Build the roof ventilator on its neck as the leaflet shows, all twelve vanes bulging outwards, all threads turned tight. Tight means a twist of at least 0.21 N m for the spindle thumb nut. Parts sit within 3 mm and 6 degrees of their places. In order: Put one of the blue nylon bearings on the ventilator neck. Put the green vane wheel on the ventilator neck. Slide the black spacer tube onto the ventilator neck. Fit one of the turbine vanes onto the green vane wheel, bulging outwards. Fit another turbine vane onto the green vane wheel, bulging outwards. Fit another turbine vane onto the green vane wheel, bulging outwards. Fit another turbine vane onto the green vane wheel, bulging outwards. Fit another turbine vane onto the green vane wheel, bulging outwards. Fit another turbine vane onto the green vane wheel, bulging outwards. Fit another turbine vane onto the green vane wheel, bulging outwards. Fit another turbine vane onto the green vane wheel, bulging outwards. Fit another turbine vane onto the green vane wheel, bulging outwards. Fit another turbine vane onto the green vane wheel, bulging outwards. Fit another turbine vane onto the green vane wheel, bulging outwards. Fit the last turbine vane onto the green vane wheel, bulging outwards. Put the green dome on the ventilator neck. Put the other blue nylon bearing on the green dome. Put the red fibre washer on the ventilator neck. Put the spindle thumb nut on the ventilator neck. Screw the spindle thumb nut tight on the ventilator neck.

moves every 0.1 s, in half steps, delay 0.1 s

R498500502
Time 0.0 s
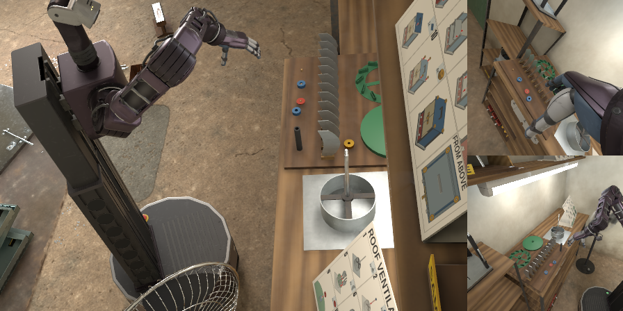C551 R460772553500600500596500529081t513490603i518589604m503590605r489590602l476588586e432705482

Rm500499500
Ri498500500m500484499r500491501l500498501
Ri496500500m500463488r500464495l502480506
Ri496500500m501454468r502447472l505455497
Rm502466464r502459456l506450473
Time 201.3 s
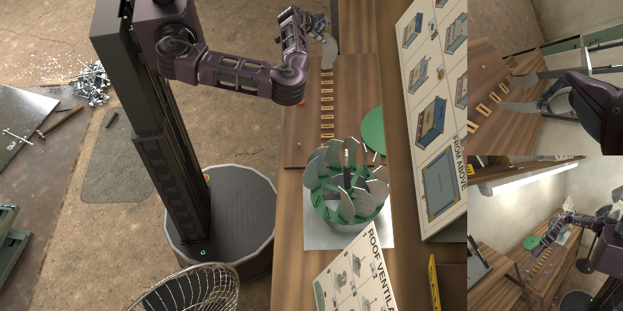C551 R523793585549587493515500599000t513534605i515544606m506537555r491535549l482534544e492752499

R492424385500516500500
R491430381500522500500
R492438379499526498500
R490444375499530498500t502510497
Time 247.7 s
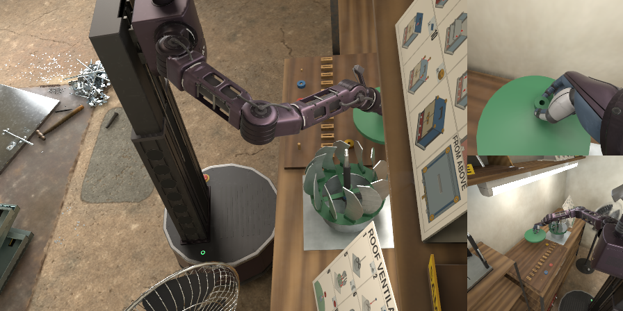C551 R561800515514587548596500472013t512522604i513556605m505538553r492536547l482535543e473751470

R452370459
R452378454
R453386452
R457398455
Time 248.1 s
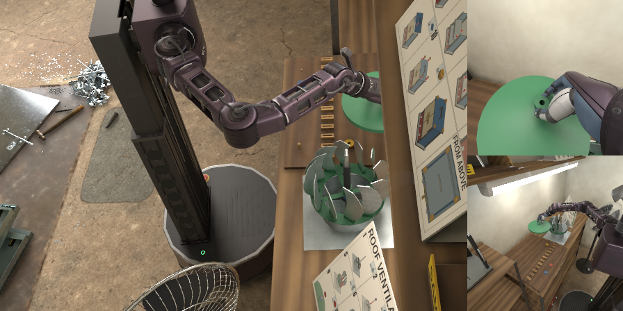C551 R553777507514587548596500472012t512522604i513556605m506538553r492536547l482535543e463742462

R463414459
R469432465e471478486
R476446471e474478489
R479454474e479484491
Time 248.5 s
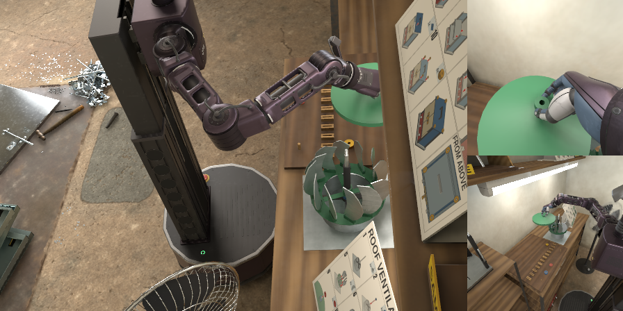C551 R546760498514587548596500473012t512522604i513556605m506538553r492536547l482535543e456737458

R477458473t503514496
R473454463
R465448449
R458452437
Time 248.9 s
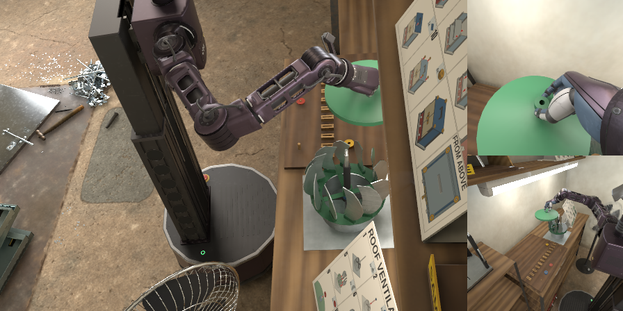C551 R541752492514587548596500473012t512522604i513556605m506538553r492536547l482535543e451735456

R455466427
R453490422
R456516420
R459538422
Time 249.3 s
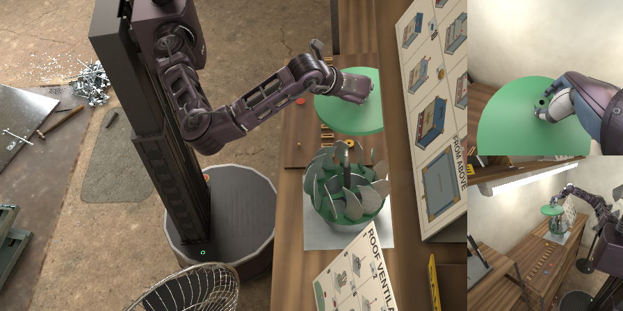C551 R534746478514587548596500473012t513522604i513556605m506538553r492536547l482535543e444735453

R465550426
R468550435
R473544448
R483534466
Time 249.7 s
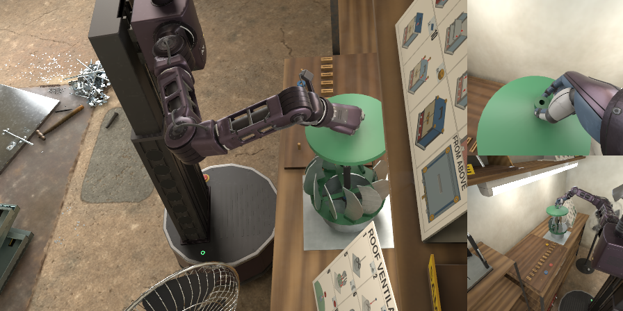C551 R527754463513587548596500473012t513522604i513556605m506538553r492536547l482535543e434737451

R489524483
R495514493
R497508499t504514496
hold
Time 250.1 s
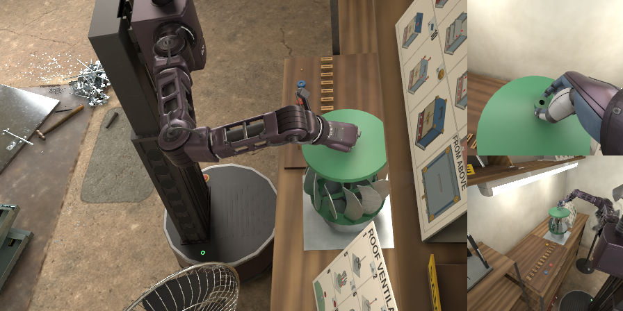C551 R524760458513587548596500473012t513522604i513556605m506538553r492536547l482535543e431738450

hold
hold
hold
hold
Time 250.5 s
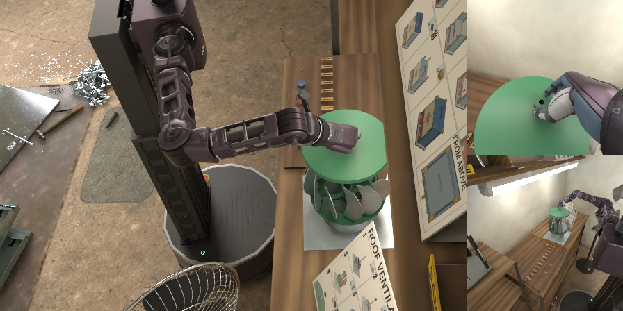C551 R524760458513587548596500473012t515522604i513556605m506538553r492536547l482535543e431738450

Rt501514496
hold
hold
hold
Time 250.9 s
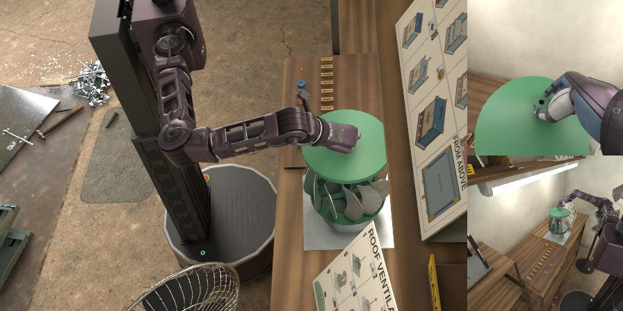C551 R524760458513587548596500473012t514522604i513556605m506538553r492536547l482535543e431738450

hold
R500498504
hold
hold
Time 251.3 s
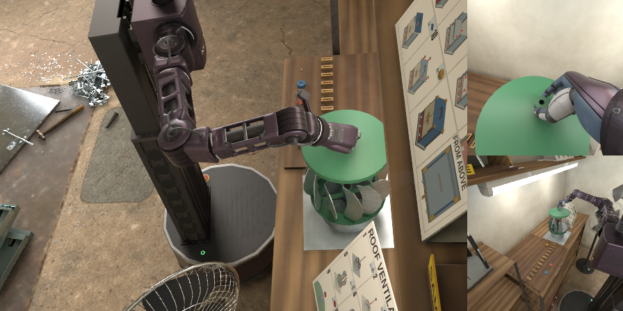C551 R524760458513587548596500473012t514522604i513556605m506538553r492536547l482535543e431738450

hold
R499502503497500499500
R498508505
R498512505495500498500
R497512503495500498500
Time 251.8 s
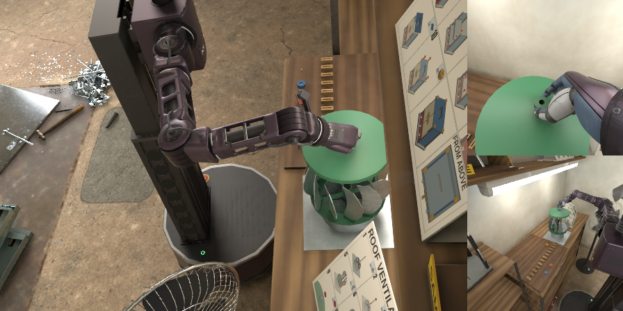C551 R524761458514587547596499473012t514522604i513556605m506538553r492536547l482535543e430738450

R498512501
R498514501
R499510503
R500506504
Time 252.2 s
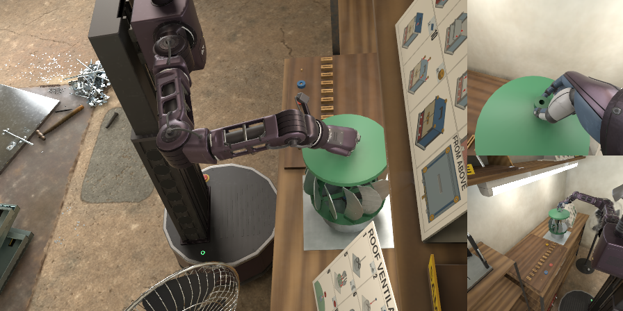C551 R524764458515588545596498473012t514522604i513556605m506538553r492536547l482535543e429739450

R500504504
R499506503
R499514503
R499520503
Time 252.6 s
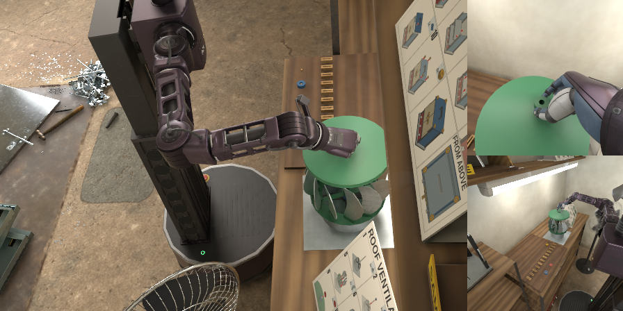C551 R524766458515588545596498473012t514522604i513556605m506538553r492536547l482535543e429739450

R499524503
R499522503t501513496
hold
R499504503
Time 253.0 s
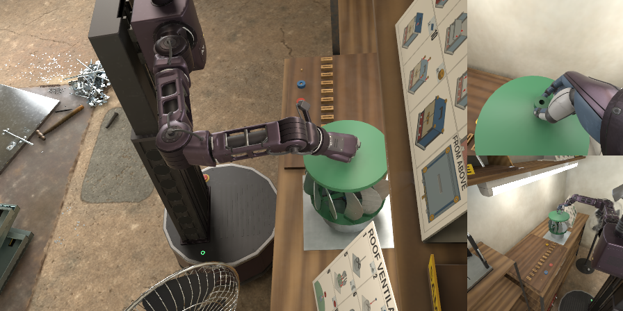C551 R524771458515588545596498473012t514522604i513556605m506538553r492536547l482535543e429739450

hold
hold
R501500502
R501498504
hold
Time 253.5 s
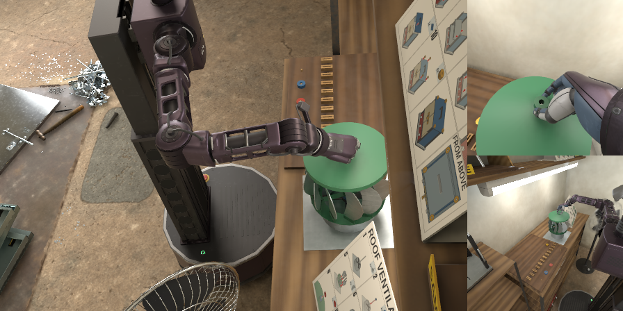C551 R524771458515588545596498473012t514522604i513556605m506538553r492536547l482535543e429739450

R500498504
R498498505
R497498503
R496498501
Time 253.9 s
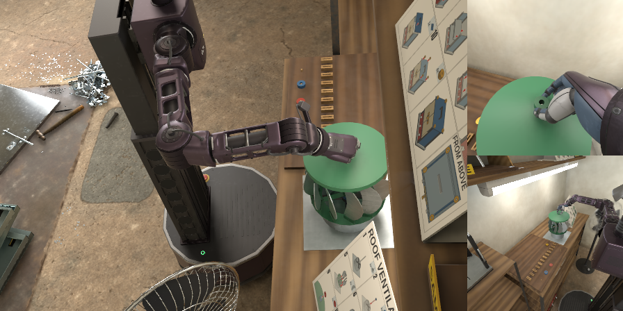C551 R524771459515588545596498473012t514522604i513556605m506538553r492536547l482535543e429739450

R497498499
hold
R500496500
R503496501
